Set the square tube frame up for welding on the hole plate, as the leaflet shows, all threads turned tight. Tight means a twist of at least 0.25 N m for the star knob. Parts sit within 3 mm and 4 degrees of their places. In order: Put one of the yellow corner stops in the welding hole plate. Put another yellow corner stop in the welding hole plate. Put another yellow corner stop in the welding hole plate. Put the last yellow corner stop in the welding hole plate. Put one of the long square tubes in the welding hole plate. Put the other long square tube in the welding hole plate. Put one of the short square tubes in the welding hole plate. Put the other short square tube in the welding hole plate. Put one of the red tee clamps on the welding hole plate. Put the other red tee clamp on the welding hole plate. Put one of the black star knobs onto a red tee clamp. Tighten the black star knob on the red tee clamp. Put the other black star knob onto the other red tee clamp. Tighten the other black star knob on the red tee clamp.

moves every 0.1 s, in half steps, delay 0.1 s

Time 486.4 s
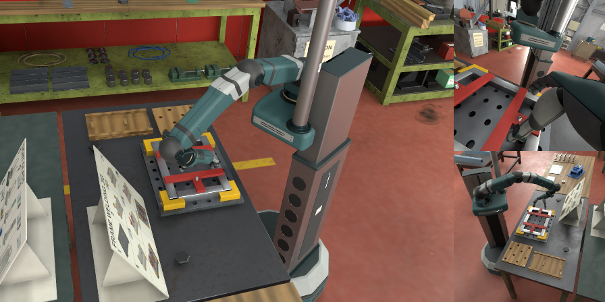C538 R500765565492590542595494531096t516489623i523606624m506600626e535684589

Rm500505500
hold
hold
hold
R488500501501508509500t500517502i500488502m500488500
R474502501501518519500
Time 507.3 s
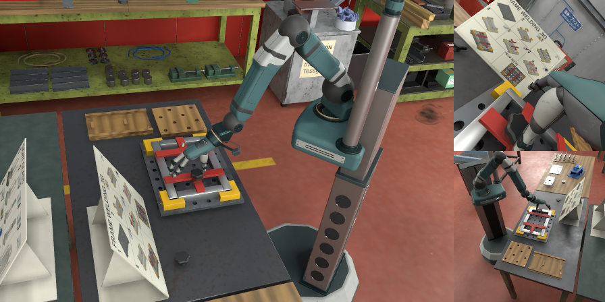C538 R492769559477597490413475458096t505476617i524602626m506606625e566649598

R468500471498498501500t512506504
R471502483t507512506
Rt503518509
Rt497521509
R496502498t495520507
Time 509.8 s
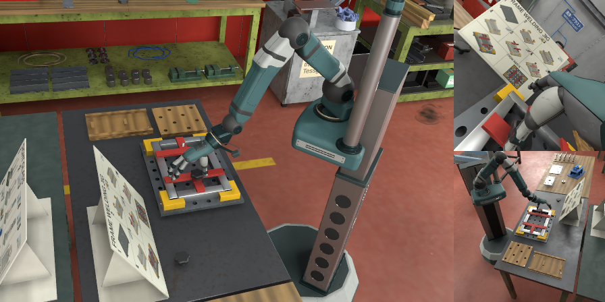C538 R490770556477597489413475458096t520476618i524602625m506606625e565650597

R451498500498504501500t501518506
R458500519499506503500t496519506
R468500532499506503500t491517505
R480500524t483516506
R488500511501500502500t473514506
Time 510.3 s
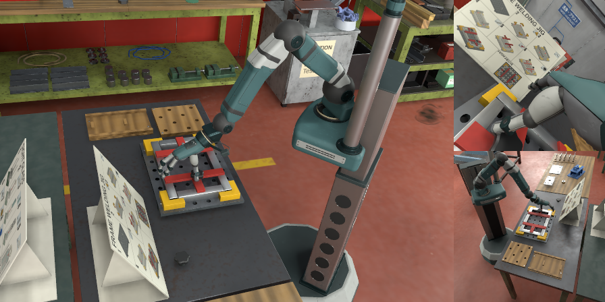C538 R481769561476597490411474463090t535499624i524602625m506606625e562652599

Rt478501501
R504498492t487494499
Rt496489498
Rt500488497
Rt502487497
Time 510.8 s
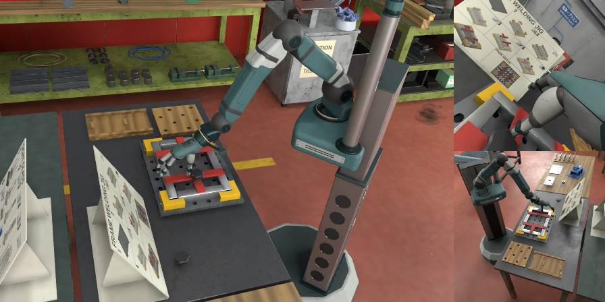C538 R481770561476597490411474462093t514497625i524602625m506606625e562652599

Rt502486496
Rt502485496
Rt503484495
R502500503502500499500t502499499i500497500m500495500
R497502507t502501499i500497500
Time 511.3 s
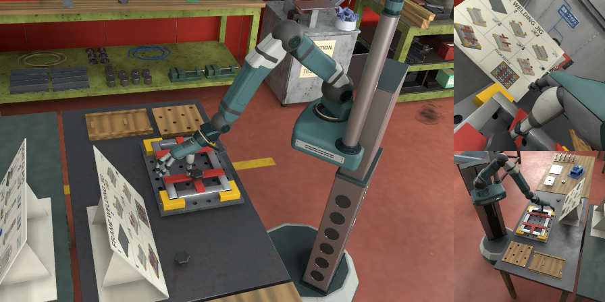C538 R480769560476596490411474462094t513495625i524601626m506605625e562653599

R492502510504498499500t502503500i500498500m500495500
R490504514510496500500t501504500i500502499m500495500
R497504517513492501500t500505500i500503498m500495500
R508504519516490501500i500506498m500495500
R520502518517488500500t500504500i501509498m500495500
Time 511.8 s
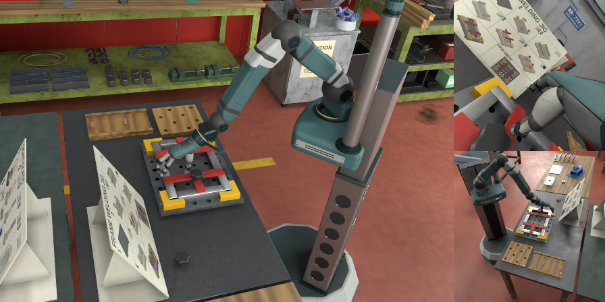C538 R480770564476597498414477455080t515501624i523595627m506597625e562653600

R526504516519484499500t500505500m500495500
R531506513520482501500t500505500m500495500
R537506511520480501500t500505500m500495500
R539506507522478500500t500504500m500495500
R543506502522478500500t500504500m500495500
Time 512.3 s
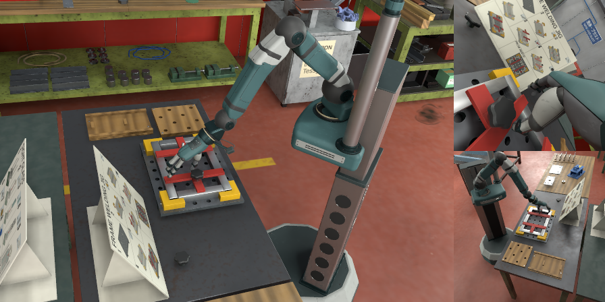C538 R488772568474596511423487438074t515507624i524602626m506589625e565649600

R542506498520476501500t500504500m500495500
R540506492518478502500t500504500m500495500
R535504491516480501500t500504500m500495500
R529502490514482500500m500495500
R525504490512484499500t500503500m500495500
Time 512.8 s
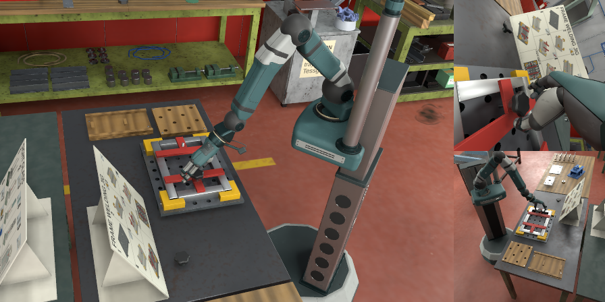C538 R498773566470593521437497423065t515512624i524602626m506582625e568647599

R516502491507490500500t500503500m500495500
R509502496504494499500m500495500
R506500498t500503500m500495500
Rt500497500m500495500
Rt500500499i500501500m500499500
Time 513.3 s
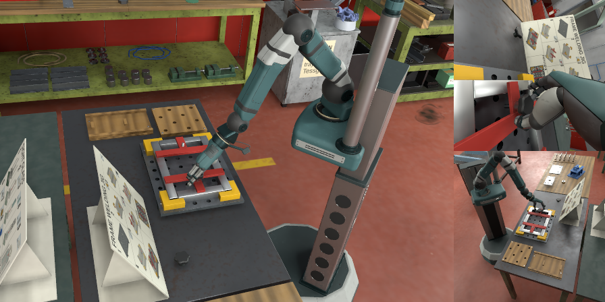C538 R500773565469592523441500419060t515514624i524602626m506576626e569646598

Rt500509499i499496501m500495498
R501500502t501520497i499491503m500491497
Rt502527494i499486503m500487495
Rt502523494m500486495
Rt502523494i500491501m500483495
R499498498495506496500
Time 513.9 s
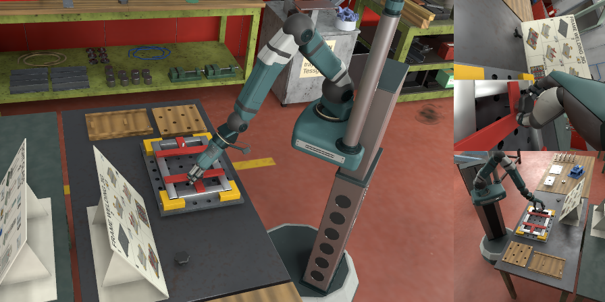C538 R500774566469592523441500419045t516522624i523586629m506576625e569646598

R496498498489520488500t501522494
R493498500482530481500t502523494i500502499m499481495
R493498500481536479500i500503499
R492498503479536480500
R492498506479536483500t507525493i500504498
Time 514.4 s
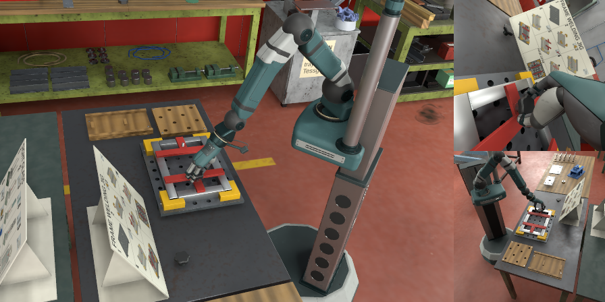C538 R500773565486598516425500433042t511520624i522580629m507576625e569646599

R492498506480538485500
R493498507478538486500t510525493
R494498509477538487500
R494500509478538489500t513526493
R494500509476538490500
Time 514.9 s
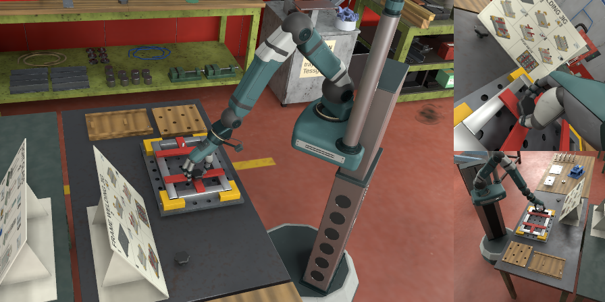C538 R500773565500600499408499460044t508521623i522584627m507576625e568646600

R496498508474538491500
R496498505478532493500t515524493
hold
R497500502t518524494m498481494
hold
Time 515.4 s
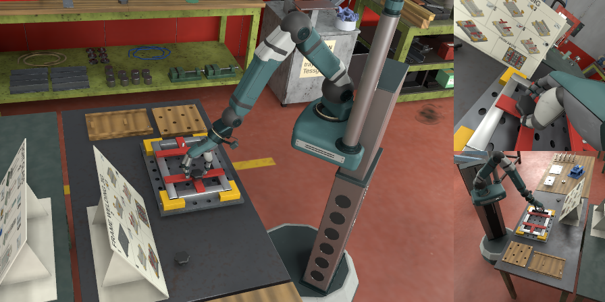C538 R500773566503599483402500482043t506522623i522584627m507576626e568646601

Rt519524494
Rt511513498m499489497
Rt501501500m501499500
Rt500498500i500502500m501502500
Rt500496500i500504501m501504500
Rt501496500i500504501m500505500
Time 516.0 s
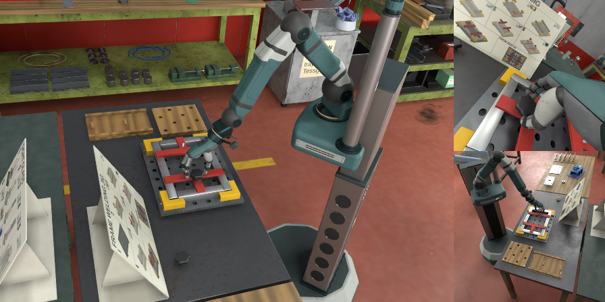C538 R500773566503598483402500482046t505520623i522585627m507578626e568646601

Ri500499500
Rt501498500i500495499
Rt504492501i501498498m500504500
Rt507492501
Rt507494501i501501498m500502499
